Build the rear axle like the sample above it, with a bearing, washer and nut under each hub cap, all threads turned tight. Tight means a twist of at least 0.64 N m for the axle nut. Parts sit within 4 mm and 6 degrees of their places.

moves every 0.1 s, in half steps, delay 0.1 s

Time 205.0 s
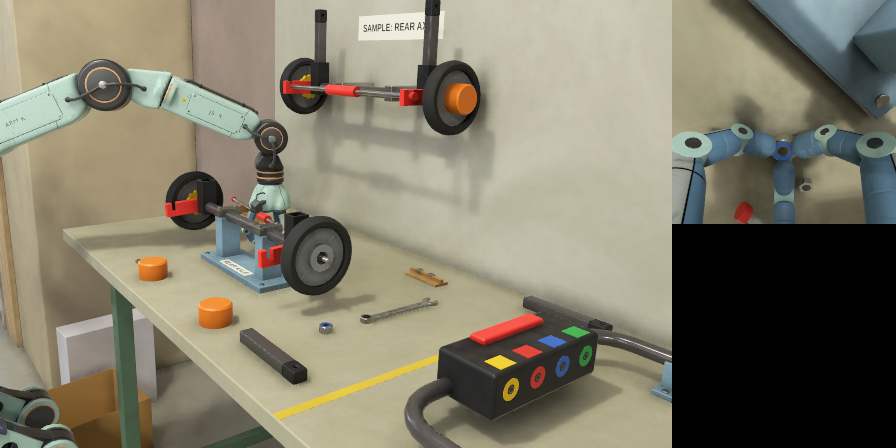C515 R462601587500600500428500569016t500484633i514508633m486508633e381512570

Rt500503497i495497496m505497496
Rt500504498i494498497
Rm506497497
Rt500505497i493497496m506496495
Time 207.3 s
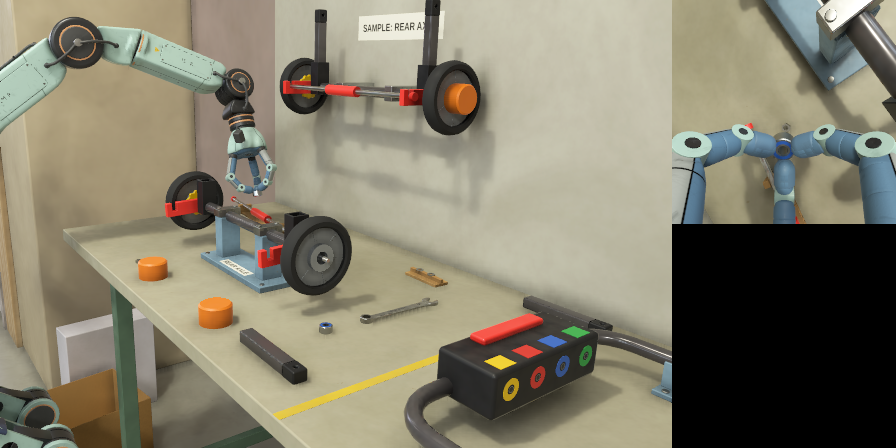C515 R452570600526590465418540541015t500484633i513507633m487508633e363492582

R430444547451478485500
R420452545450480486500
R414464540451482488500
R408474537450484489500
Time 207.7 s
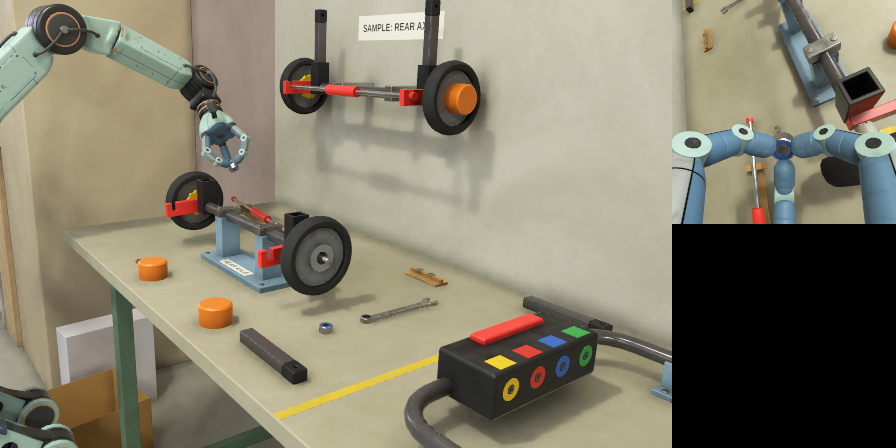C515 R436558609543569442420559510015t500484633i513507633m487508633e350485590

R409490533447488489500t500508495i488495492m511492491
R416510526446490491500
R433538514446490494500
R446562502447492492500
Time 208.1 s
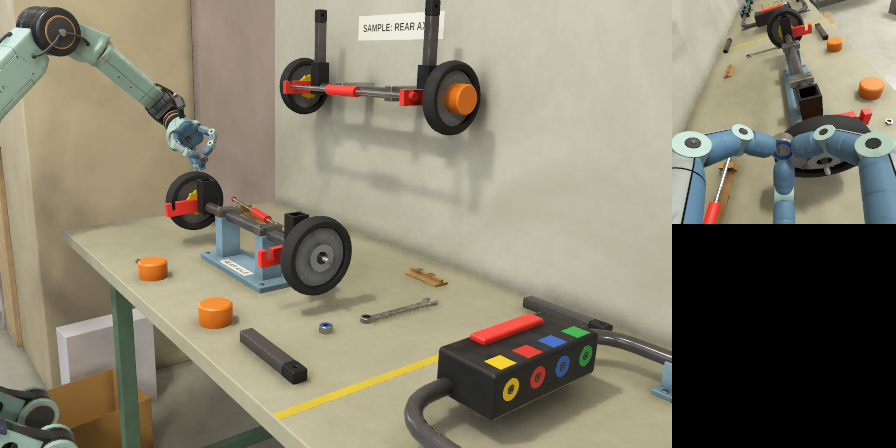C515 R417556614555538426426563477015t500484633i513508633m486508633e342485598

R457584493447496492500
R467596488450498495500
R483580487465500497500
R492558485480500498500
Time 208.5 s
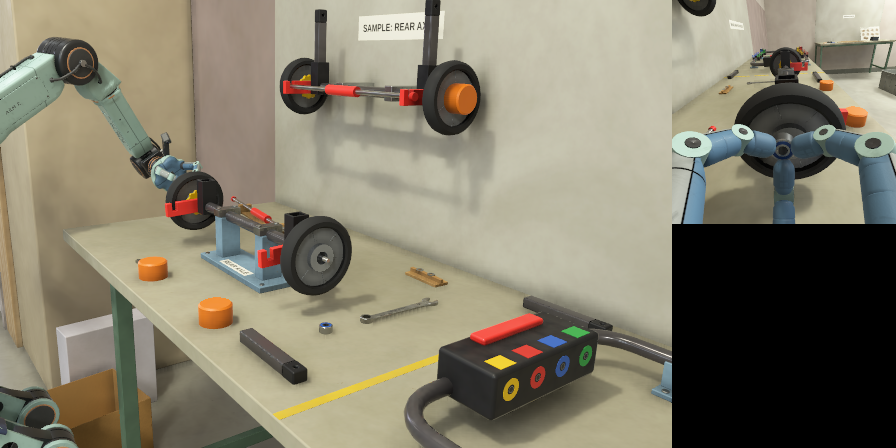C515 R409573613559505420430552452015t500484633i513508633m486508633e345501612

R498530490493500499500
hold
hold
hold
R505500494
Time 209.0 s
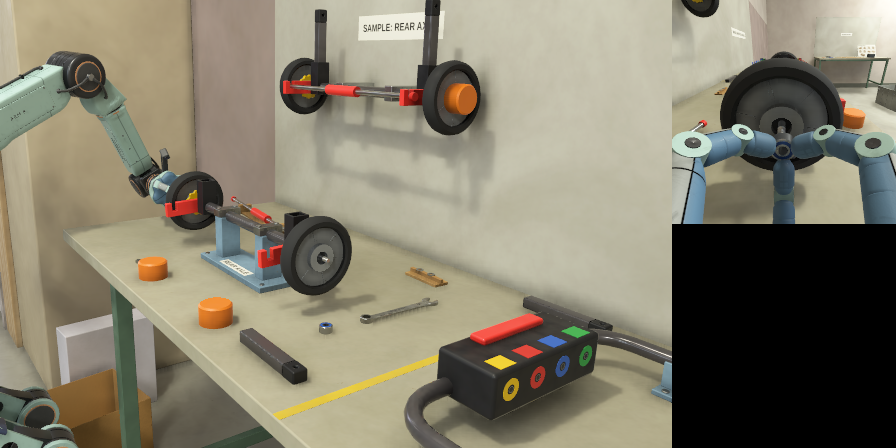C515 R408578611559500420430550449015t500484633i513508633m486508633e347508616

R511500488
R512500487
R510498490
hold
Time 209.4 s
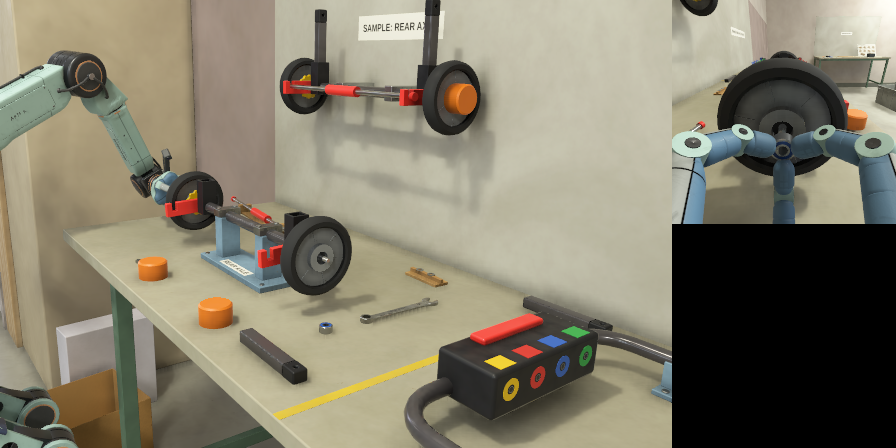C515 R410578609559500419430550449016t500484633i513508633m486508633e348508615

R503500494
hold
hold
R505500491t500511493i486493490m515490488
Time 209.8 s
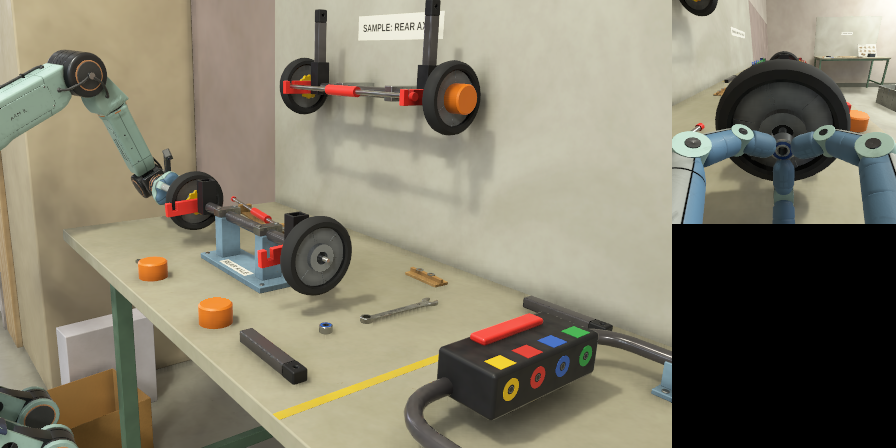C515 R411578608559500420430550449015t500484633i513508633m486508633e349508615

R513500483t500518486i477487478m524485476
R515500478t500525479i471483467m530482465
R513500480t500525479i470482467m530483466
R519500474
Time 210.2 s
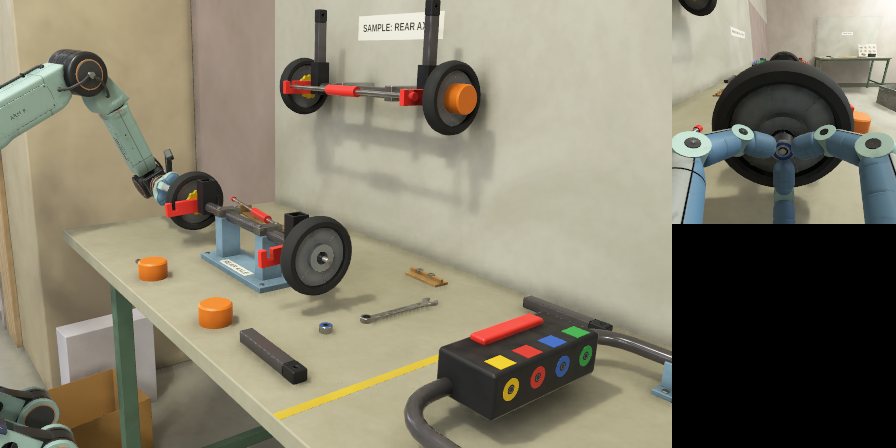C515 R412578607560500420431550448016t500484632i513508632m486508633e350507614

R521500468
R519500474t500525478i470483466m530482466
R516500474
R516500474
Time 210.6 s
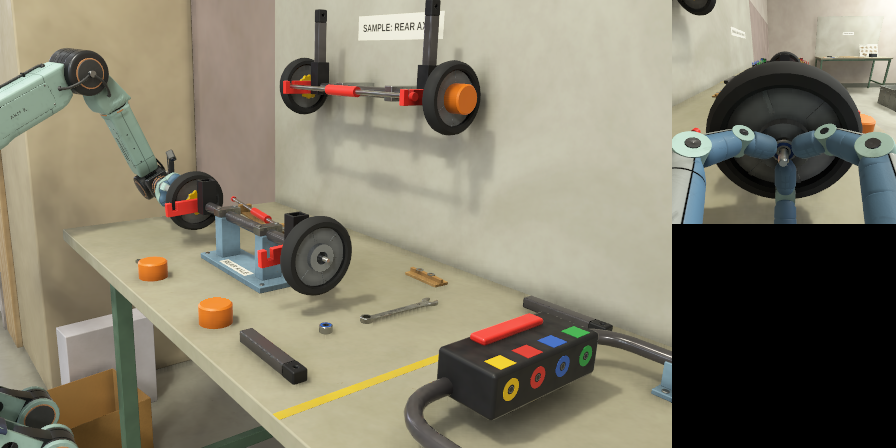C515 R414578604560500420431550448016t500485632i514508633m487509633e351507612

hold
hold
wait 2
R509500484
R503500494t500519486i475485477m525484476
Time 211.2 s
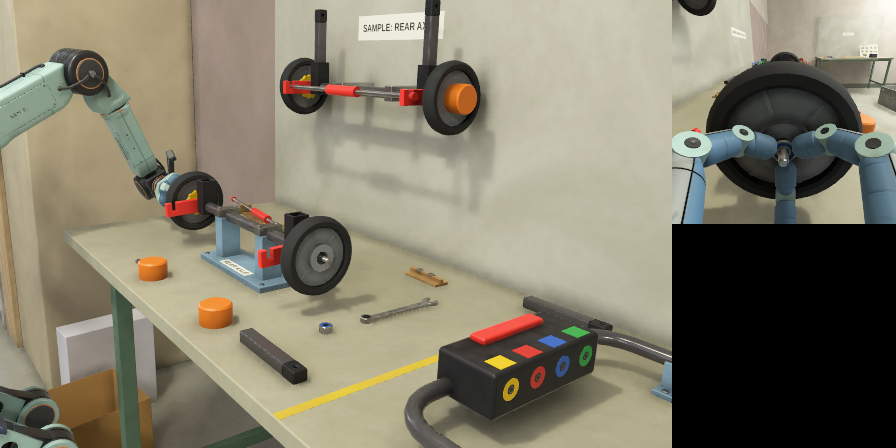C515 R414578604560500420431550448016t500485632i514508632m487509633e351506612

R500500497t500507496i490494494m510494494
R500500497t500499500i500501500m500501500
Rt500497500i502502500m498502500
Rt500495500i505503500m495503500
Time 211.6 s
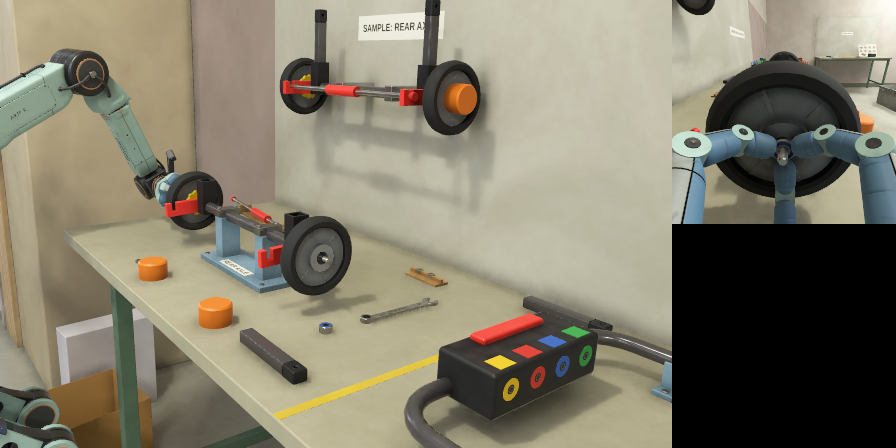C515 R414578604559500419430550449016t500484632i513508633m487509633e351507612

Rt500493500i507504500m493503500
Rt500495500i504502500m495502500
Rt500498500m496501500
R497500503m499500500
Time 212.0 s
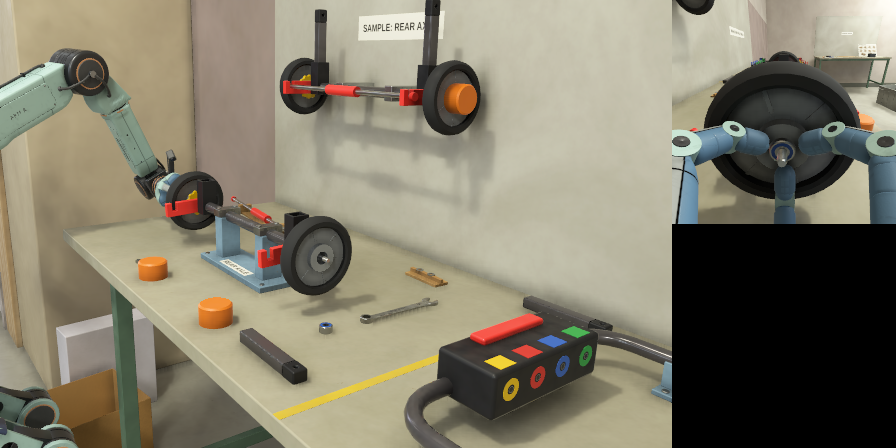C515 R414578604559500419430550449029t500477632i519511633m481512633e351507612

R489500515m500499500
R481500526
R477500531
R480500528
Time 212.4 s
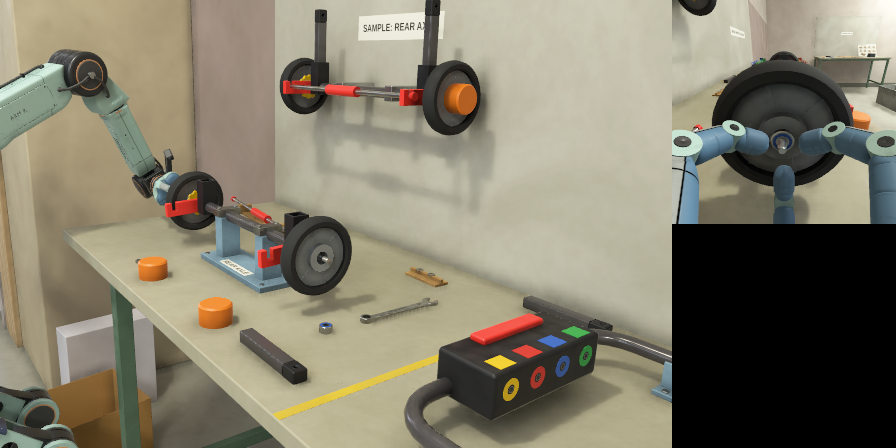C515 R411578608559500420430550449029t500478632i519511633m481511633e349507614

R488500516
hold
R500500500
hold
R500498503501500499500t500494500i506503500m495503500
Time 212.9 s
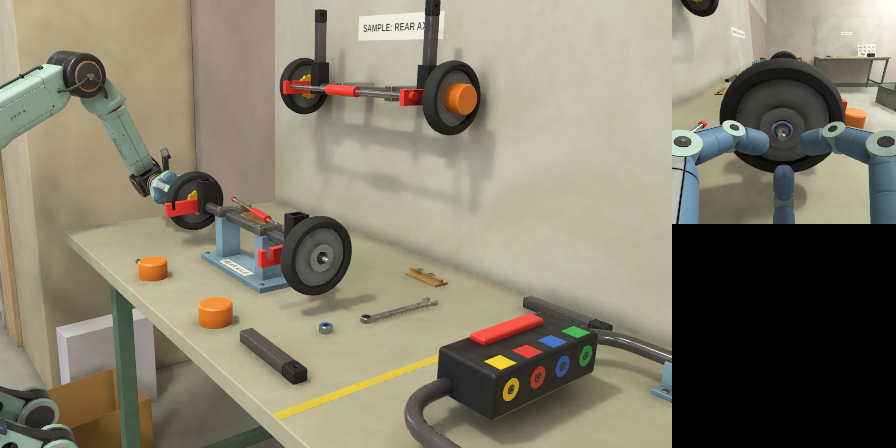C515 R409578611559500419430550449029t500478632i519511633m481511633e348508616

R502486518510498493500t500489504i516509509m485509509
R504470537519496485500t500484511i518510513m483510513
R505456556532494478500t500485512
R507448569539494473500
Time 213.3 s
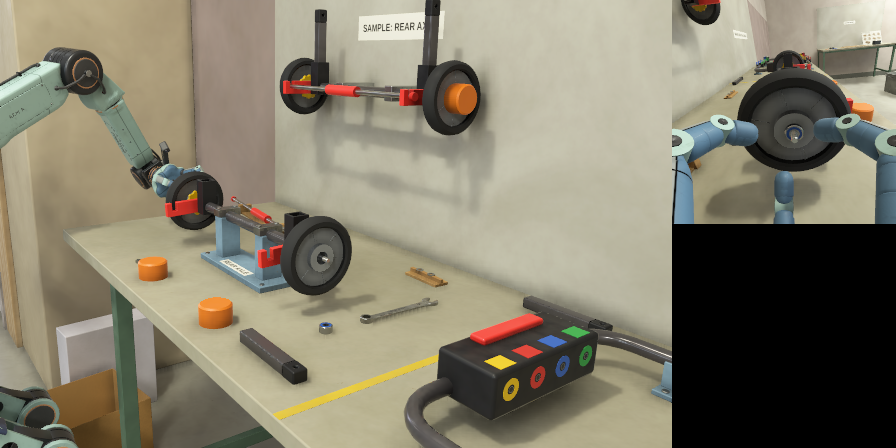C515 R410574616561504421436561454060t500465640i534520643m466519643e346506616

R507442572543494472500t500496503
R508440570544494473500
R507438561544496473500
R503432547546498471500t500499500
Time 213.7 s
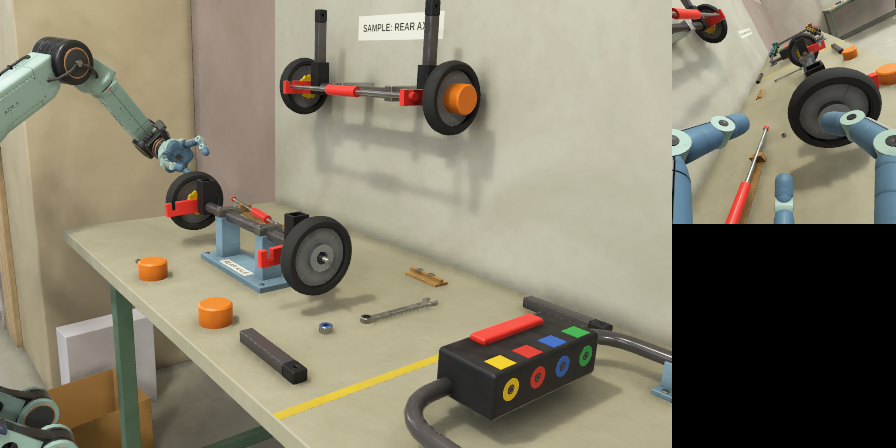C515 R412559634567517428455587480070t500458645i538522646m463521646e340499614

R496426519544500473500
R494422495546502474500
R503434476546504477500
R518450463547504478500
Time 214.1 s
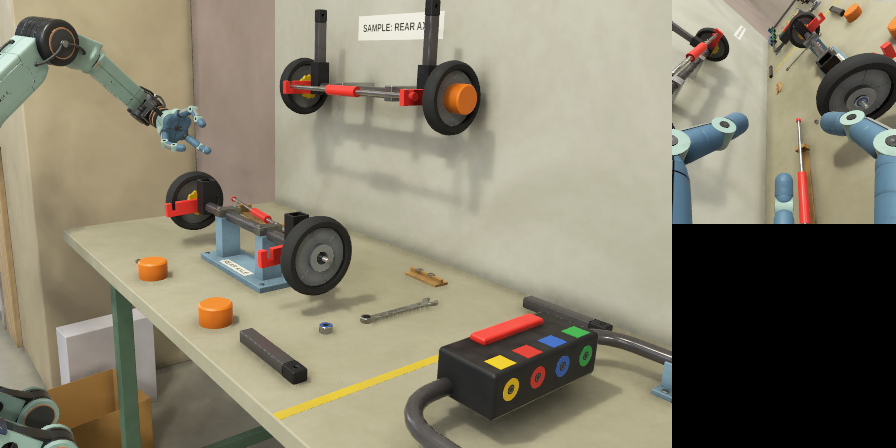C515 R411546635570527434472595509070t500457645i538522646m463521646e336490609

R539478452547506478500
R557502447547508478500
R569516446549508480500
R573520445547510481500
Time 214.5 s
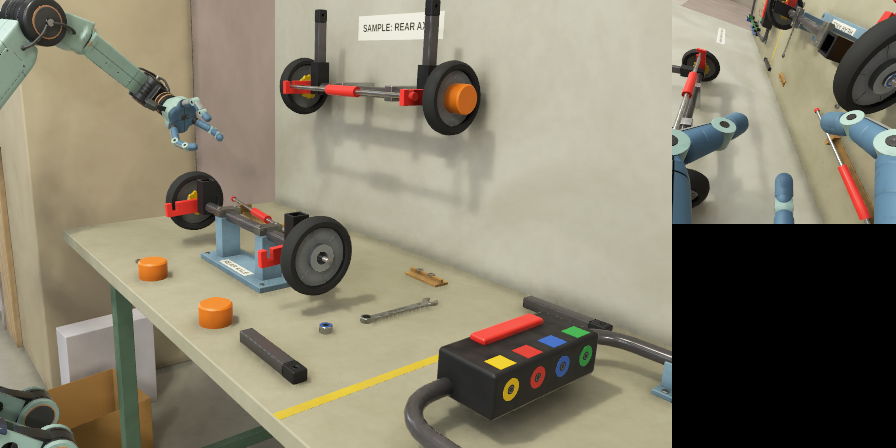C515 R421543625572538442489589544070t500457645i538522646m463521646e335480596

R574522443549510483500
R573522445549512483500
R571522444549514485500
R572522446548514487500
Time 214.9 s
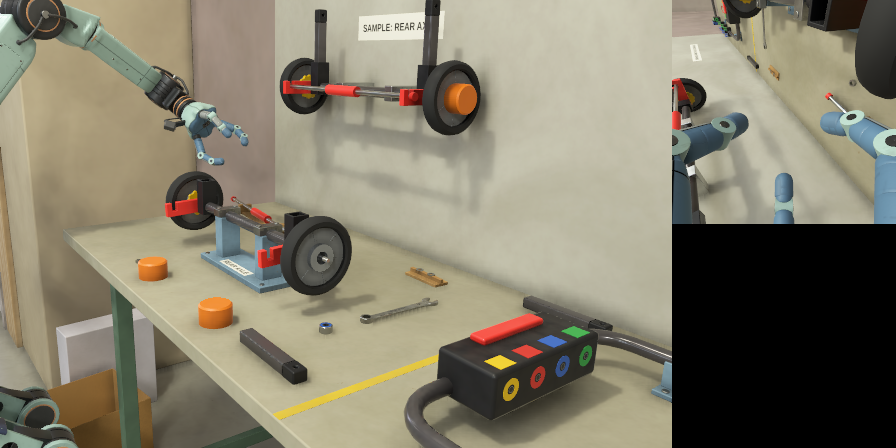C515 R437548613573548451505568574070t500457645i538522646m463521646e339477588

R573522445548514487500
R567520448543514488500
R554516460535512492500
R537512472527508495500
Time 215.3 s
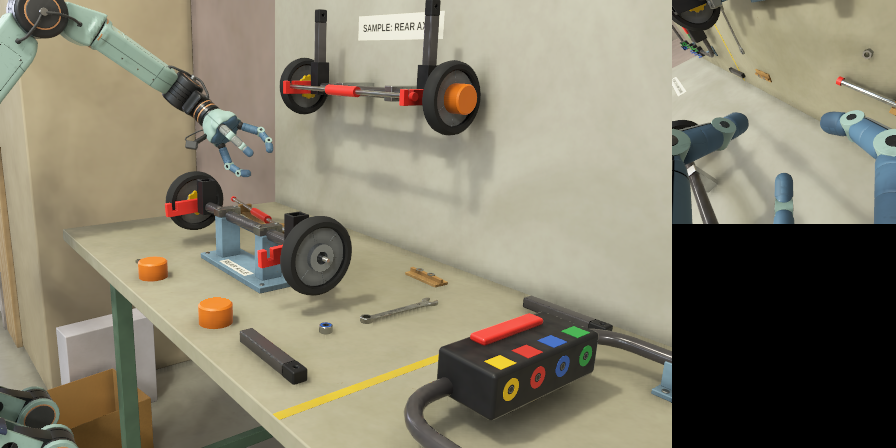C515 R453553602573556460520538590070t500457645i538522646m463521646e344477582

R519506485514504497500
hold
R500500500500500500500
hold
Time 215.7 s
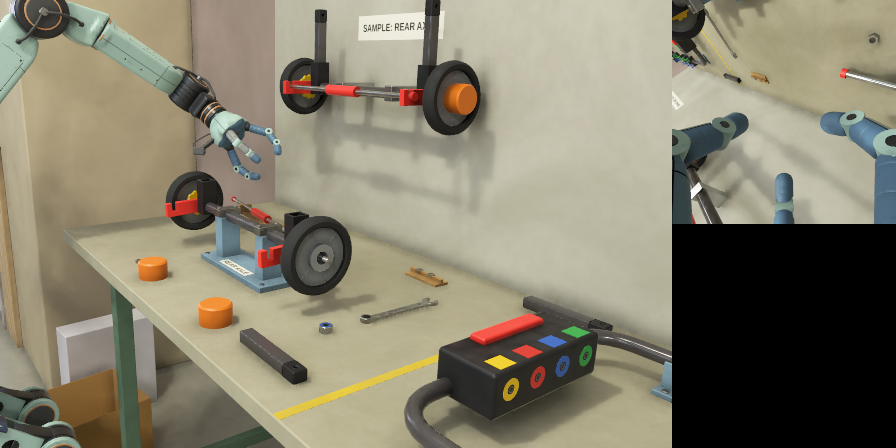C515 R456554599573558464523529593070t500457645i538522646m463521646e346477580

hold
B499497500
B498492500
B496487500
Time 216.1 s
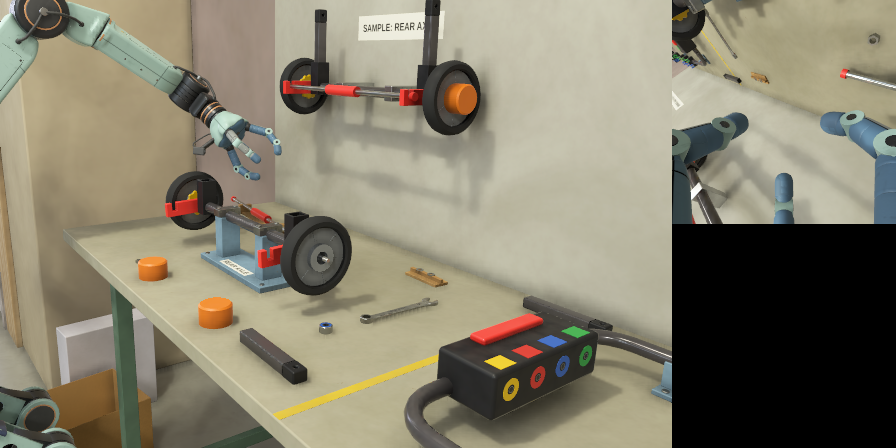C515 R457554599573558464523529593070t500457645i538522646m463521646e346477580

B495482500
B494477500
B493474500
B491470500
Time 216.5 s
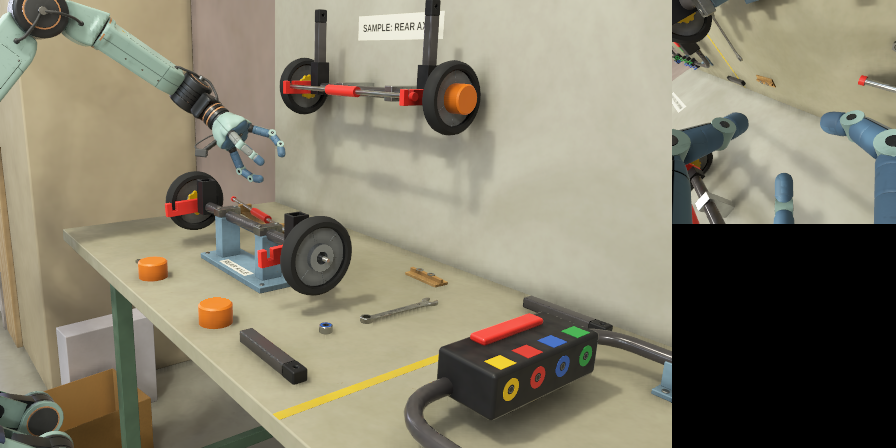C515 R460554590573558464523529593070t500457645i538522646m463521646e349477572

B491468499
B490466499
B490464500
B490464500
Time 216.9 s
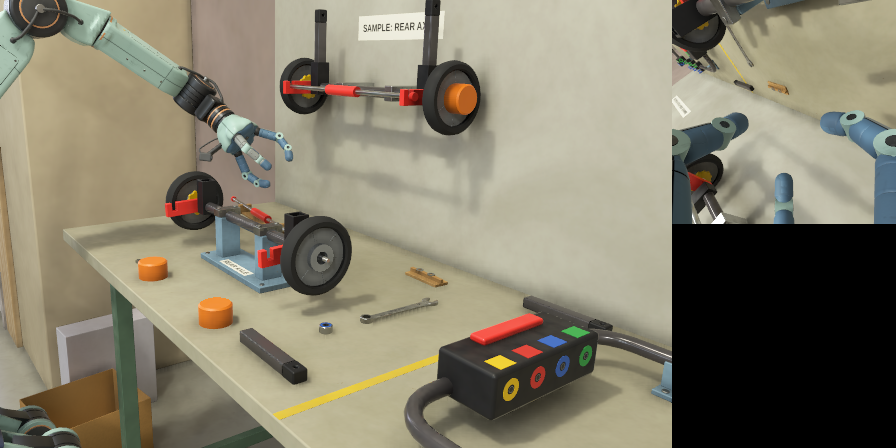C515 R465554575572558464523529593070t500457645i538522646m463521646e354477558

B490464500
B491467500
B491468500
B492471499
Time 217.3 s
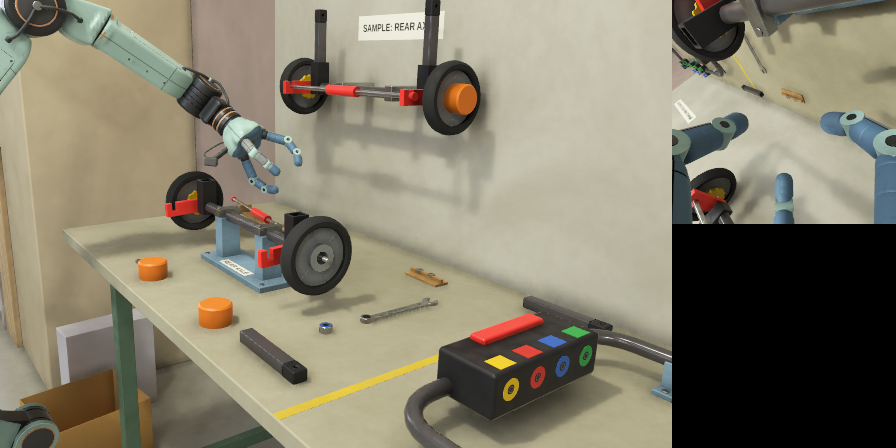C515 R471554560572559464523529593070t500457645i538522646m463521646e360477543

B493474499
B494479500
B495483500
B497488500
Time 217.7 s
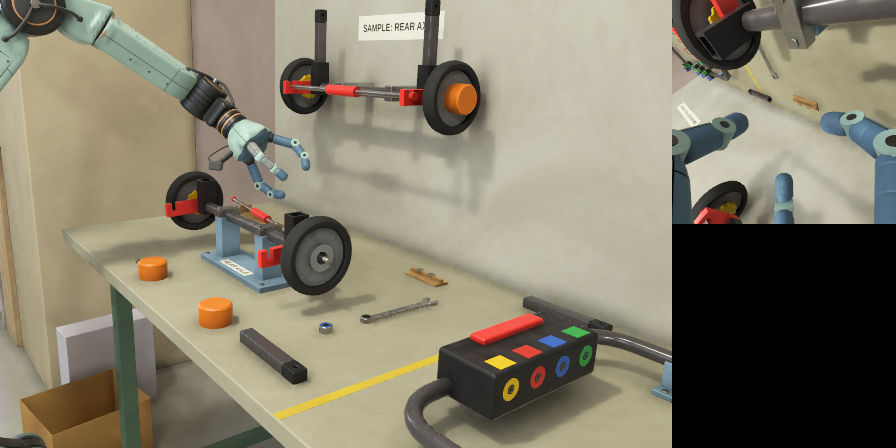C515 R475554550572559464523529593070t500457645i538522646m463521646e364477532

B498493500
R500500503 B500497500
B505495500
B512489500
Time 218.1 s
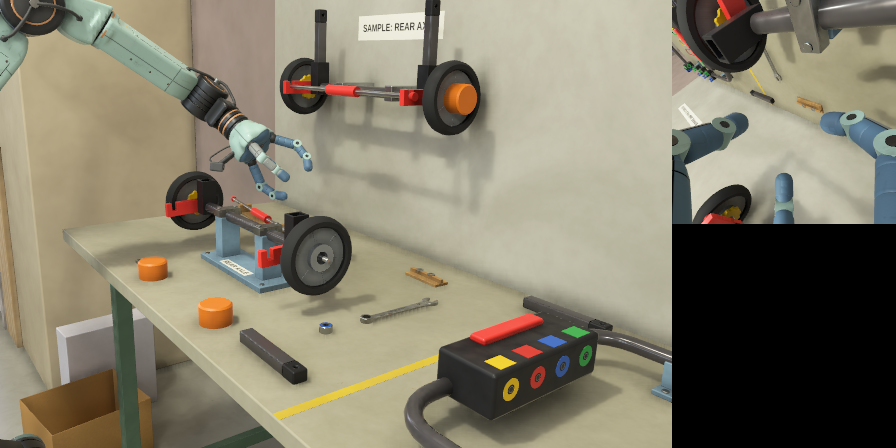C515 R476554547572558463524529593070t500457645i538522646m463521646e366477528

B520482500
B526477500
B530472500
B534468500
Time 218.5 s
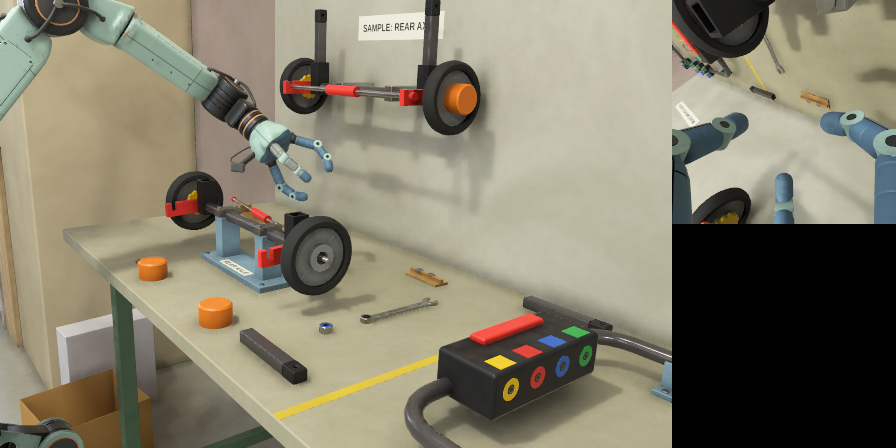C515 R489554546572558463524529593070t500457645i538522646m463521646e376477528

B536467500
B537466500
B536467500
B533470500
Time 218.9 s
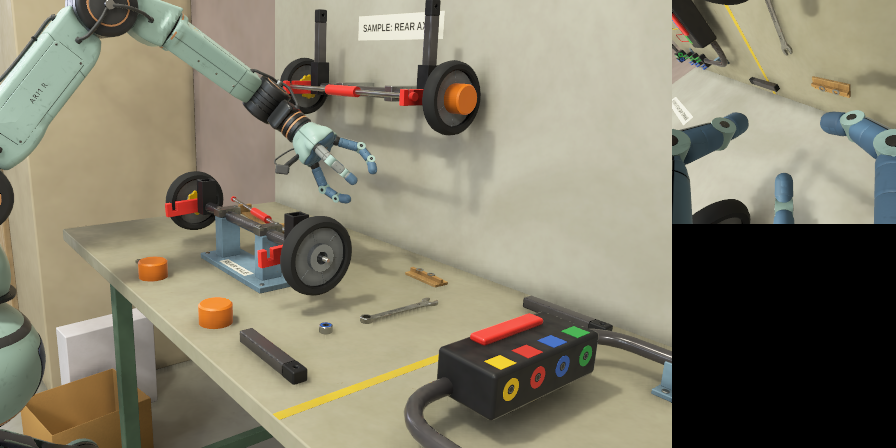C515 R511554544572559463523529593070t500457645i538522646m463521646e398477525

B530473500
B525477500
B519482500
B513488500
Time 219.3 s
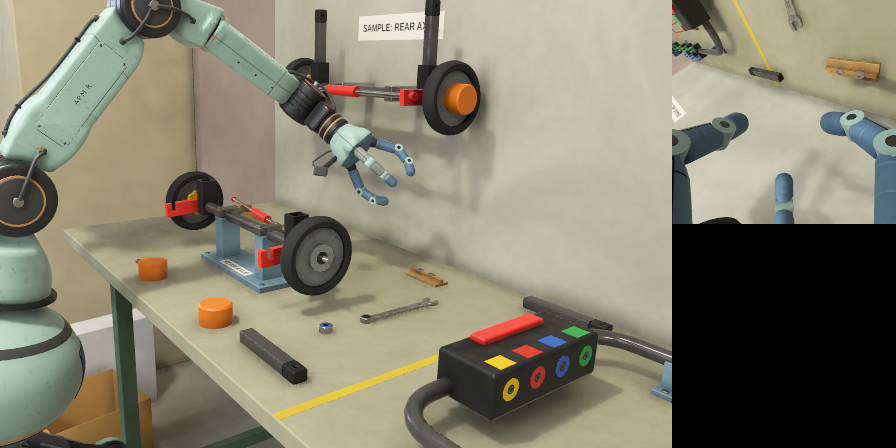C515 R528554542572559463523529593070t500457645i538522646m463521646e416477523

hold
hold
hold
hold
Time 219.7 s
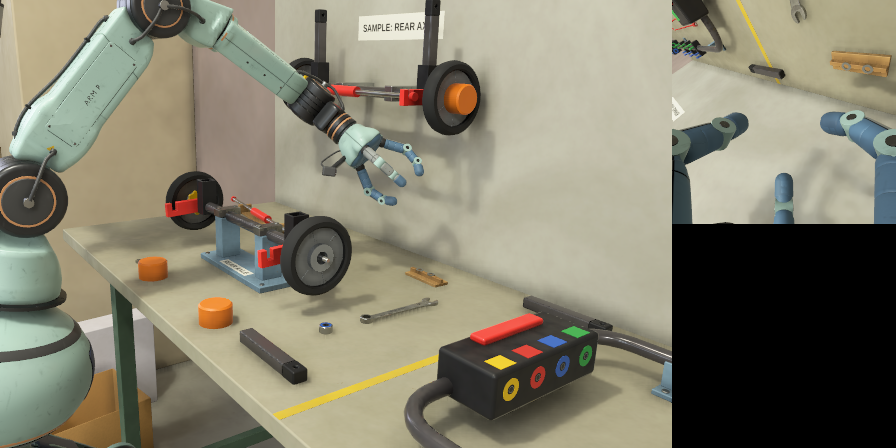C515 R530554541572558463524529593070t500457645i538522646m463521646e420477523

hold
hold
hold
R503506500510504498500
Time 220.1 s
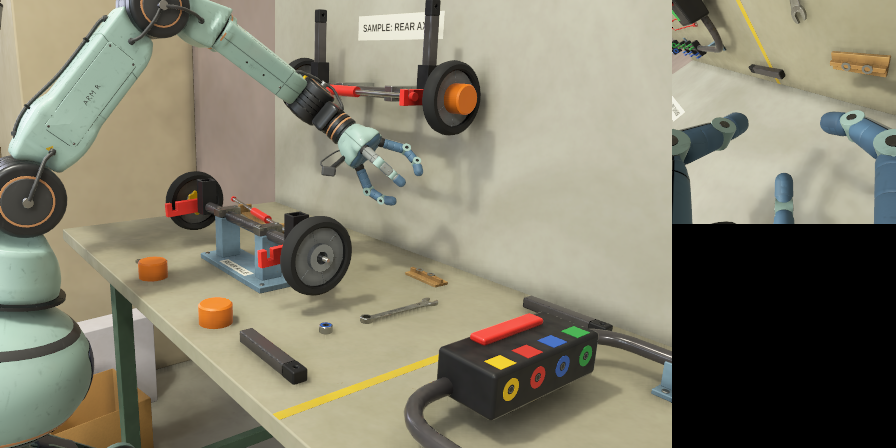C515 R530554541572558463524529593070t500457645i538522646m463521646e420477523

R506512500522510496500
R508518500534514496500
R508522500541518494500
R510524498545520495500
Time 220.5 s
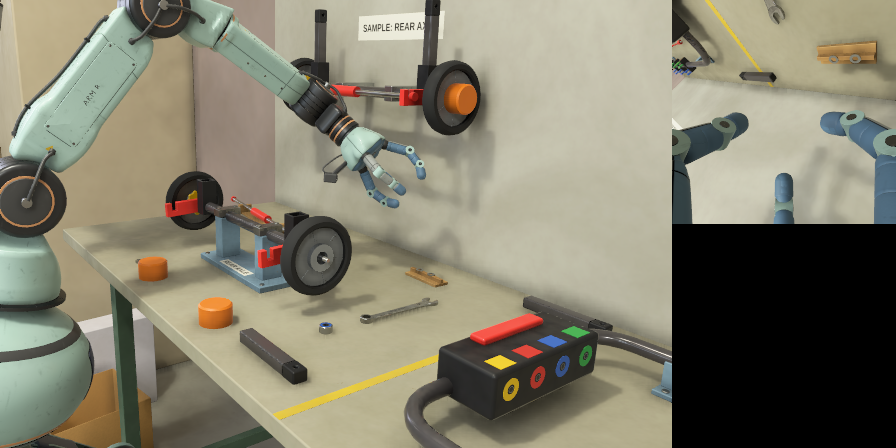C515 R532557541571563469532510594070t500457645i538522646m463521646e421477522

R511526500547522497500
R511526500545522498500
R510526501545522498500
R510524498544524500500
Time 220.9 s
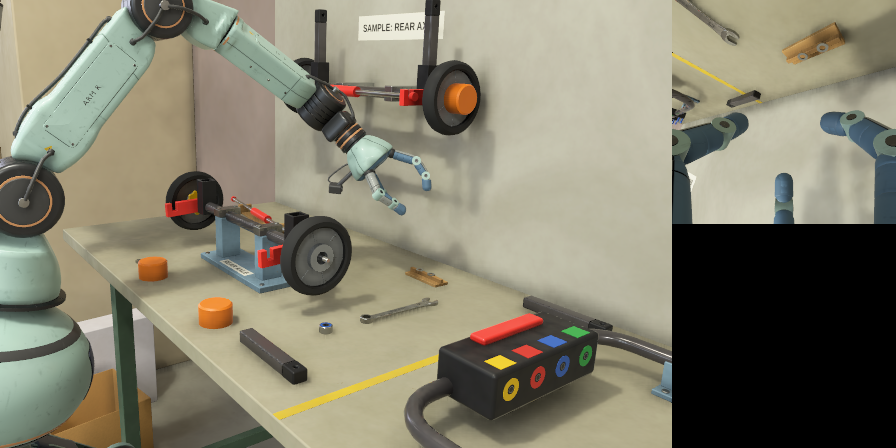C515 R534564542568571482550474583070t500457645i538522646m463521646e423478519

R510524498543524501500
R511526500543526504500
R511526500544526505500
R511524500544526505500
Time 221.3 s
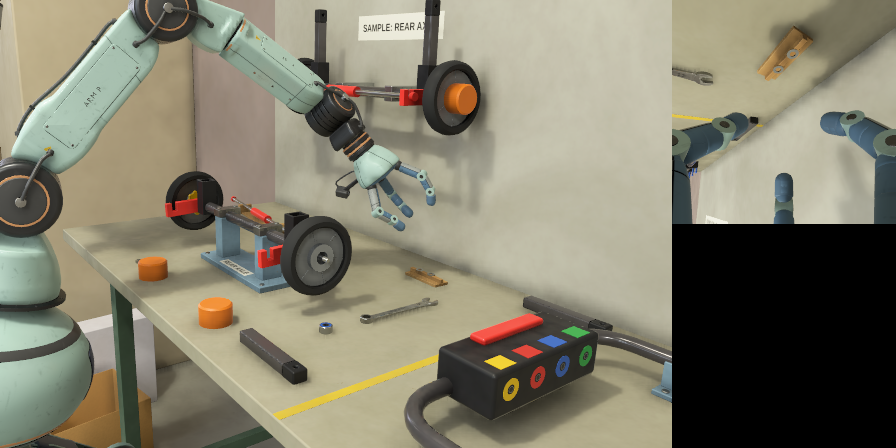C515 R536569542565576491563454562070t500457645i538522646m463521646e425479518

R510526498543526507500
R510526498541528508500
R511524500540528510500
R511526500539528511500
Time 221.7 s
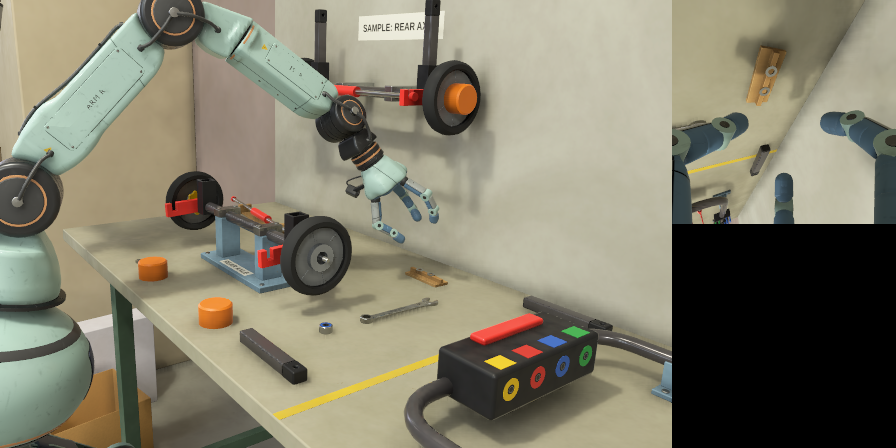C515 R538574542560580503576442530070t500457645i538522646m463521646e429481516

R511528500539528511500
R511526500539530514500
R510526501537530515500
R511526500537530515500
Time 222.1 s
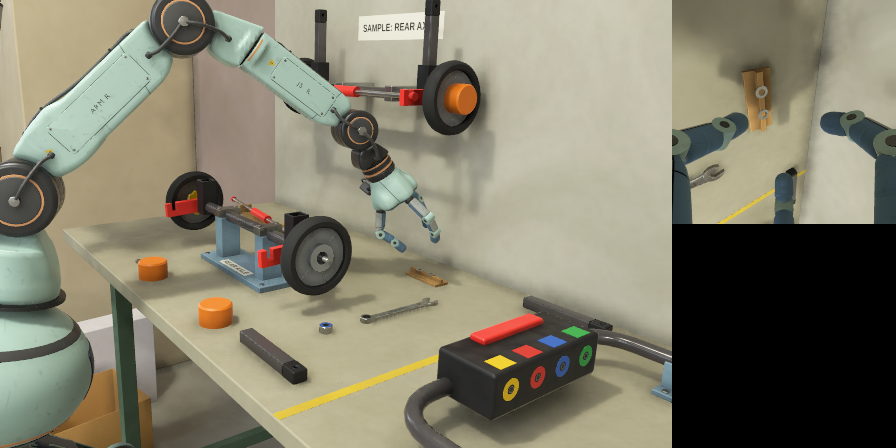C515 R541581542553584515585448491070t500457645i538522646m463521646e435486514

R511526500536530517500
R510524498535528518500
R508522500530526517500
R507518501525522515500
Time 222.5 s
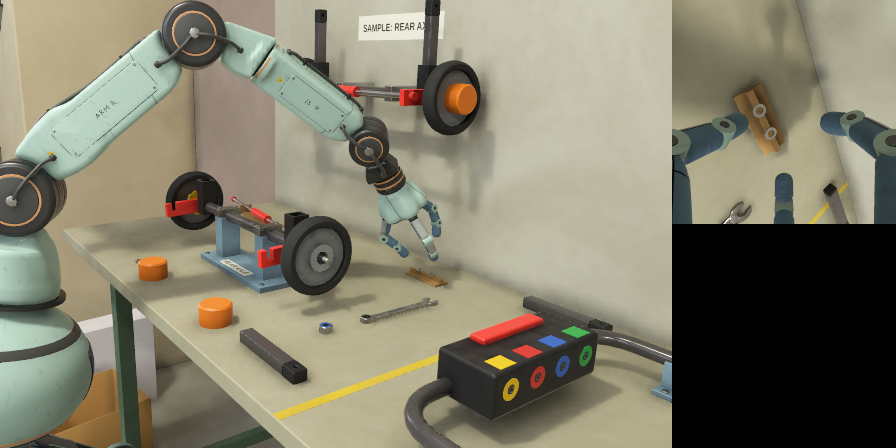C515 R543586543547585525586463464070t500457645i538522646m463521646e439489512

R504514501517516511500
hold
R501502499
R500500500500500500500
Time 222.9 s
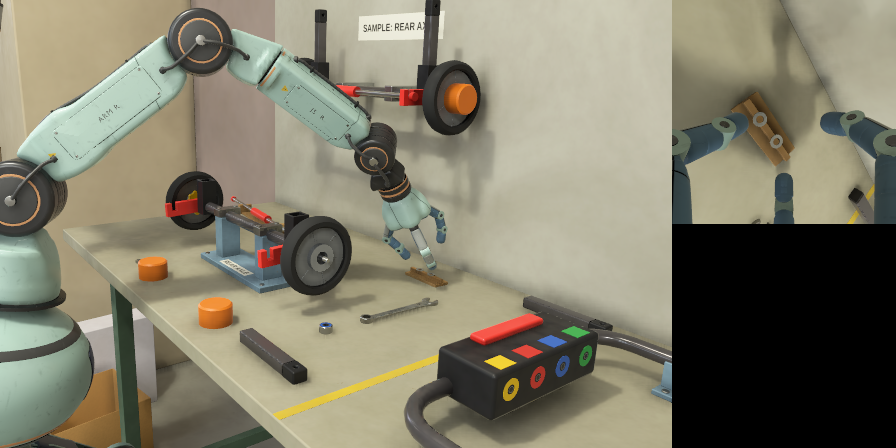C515 R544588543544585529584473452070t500457645i538522646m463521646e442492511

R500500500
R503500503
R518502513
R532506524
R541510529
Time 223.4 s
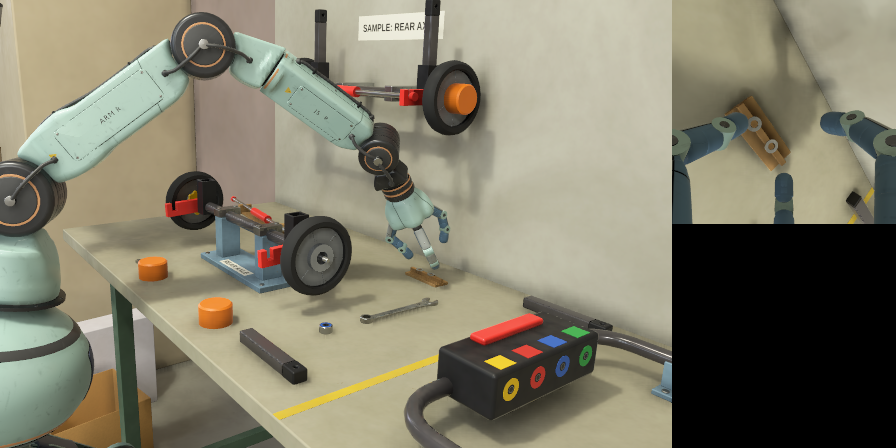C515 R546589545544585529584473452070t500457645i538522646m463521646e443493512

R537512528
R523518519
R512524508
R501524501
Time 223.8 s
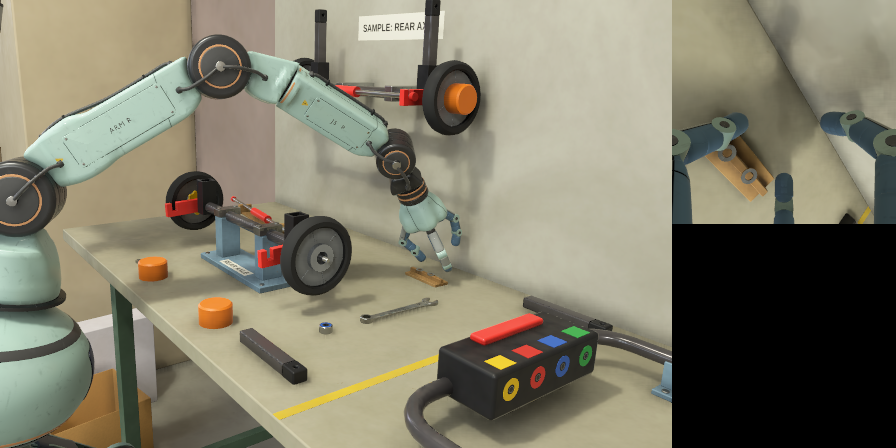C515 R553592550544585529584474452070t500457645i538522646m463521646e448501514

R494518497
R487510491
R481504485
R477500484
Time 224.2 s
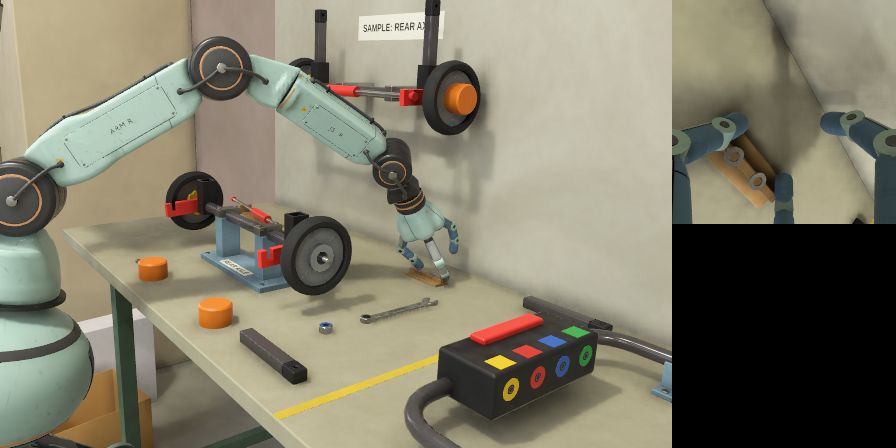C515 R551596549544585529584473452070t500457645i538522646m463521646e449502514

R472500483
R469500480
R471500479
R472500480
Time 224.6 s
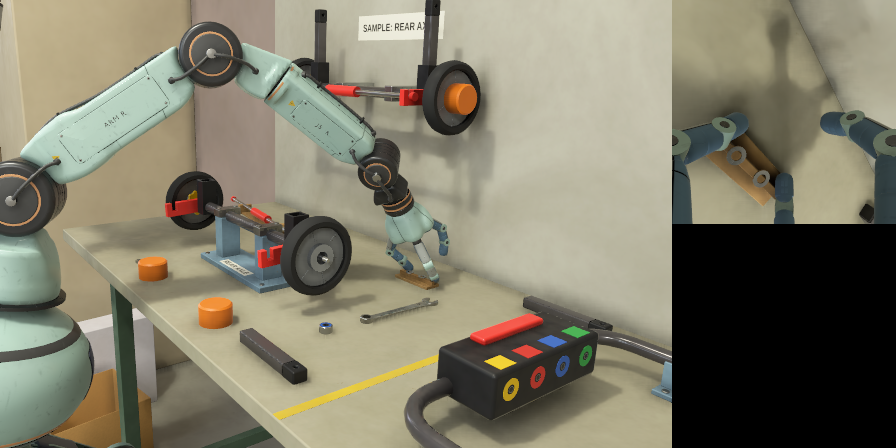C515 R545595544544585529583473452070t500457645i538522646m463522646e445497513

R471502481
R471500481
R469500480
R474500481
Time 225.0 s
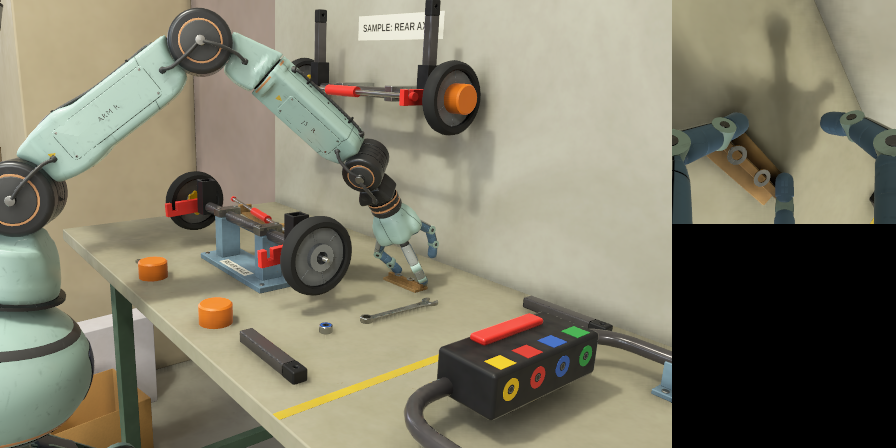C515 R539595540544585529584473452070t500457645i538522646m463522646e442492511

R477500484
R484494491
R493484496
R500472500
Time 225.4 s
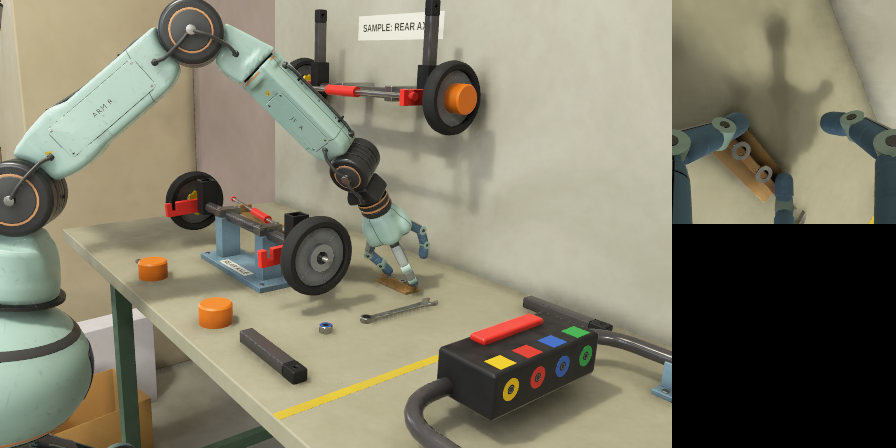C515 R534594537544585529583473452070t500457645i538522646m463521646e439488510

R504466501
R504478501
R501492501
hold
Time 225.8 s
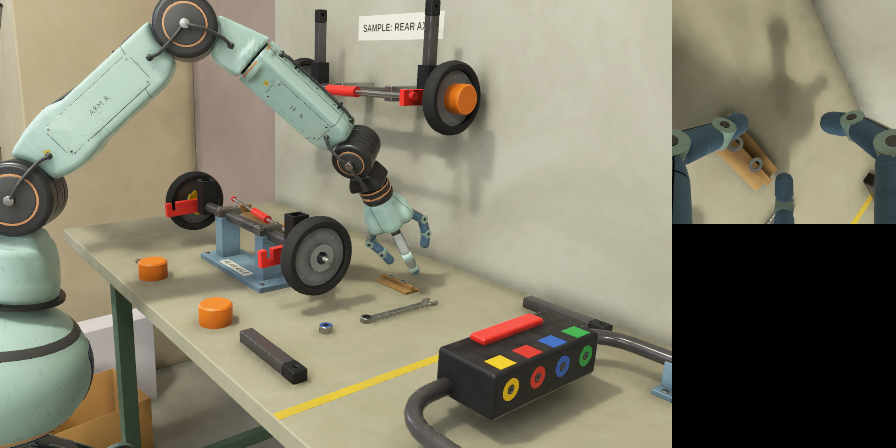C515 R535589537544585529584473452070t500457645i538522646m463521646e437486509

hold
R501498499494492500500t500504496i495497493m504497493
R501494496486482503500t500509492i489494487m510494487
R501490493479474505500t500511488i490494488
R501490493475468507500t500511491i491495493m509495493
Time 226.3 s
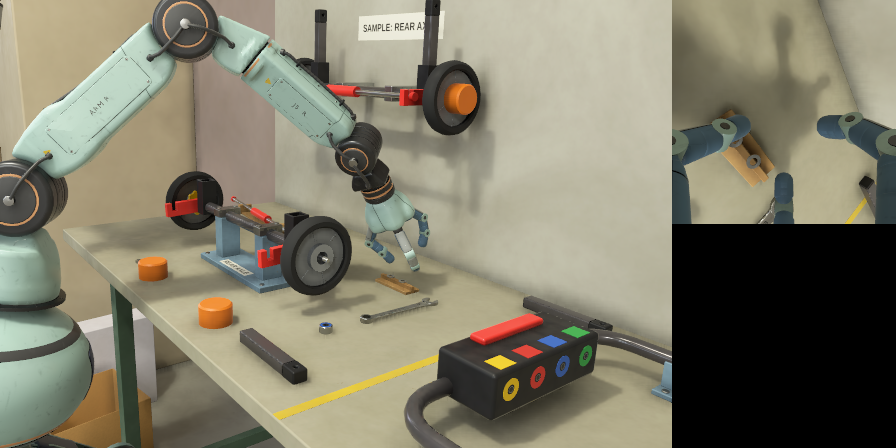C515 R535588537541587528587472459059t500462642i532519640m468518640e437486509

R496496496473464508500i491495498m509495498
R491500498475460510500i495497499m505497499
R489504500476460511500t500502499i495497499m505497499
R486506503476460511500t500505500
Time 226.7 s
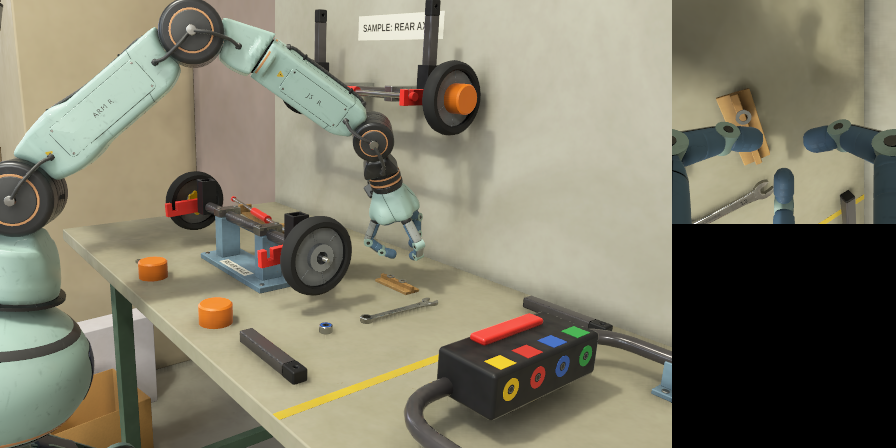C515 R534587536529593520595472490036t500473633i522513633m478512633e439489510

R485508505478460512500t500500499i494497498m506497498
R486508503479460514500t500507495i486492492m514492492
R486510503481458515500t500504498i496497498m505497498
R485508505481458515500t500511495i490494493m510494493
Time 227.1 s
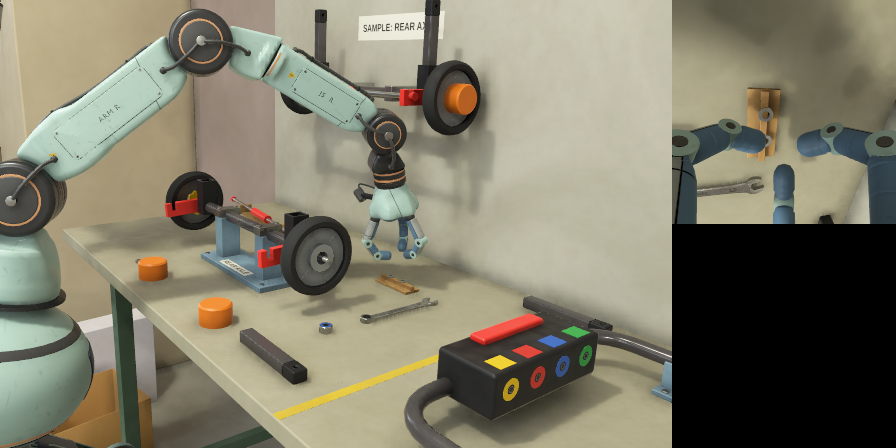C515 R530589536516598511595482524024t500475632i515509630m485509631e442493513

R487508505484460515500t500499503i508504505m492505505
R489508503486462515500
R492518503492474512500
R494522503497488506500i504503502
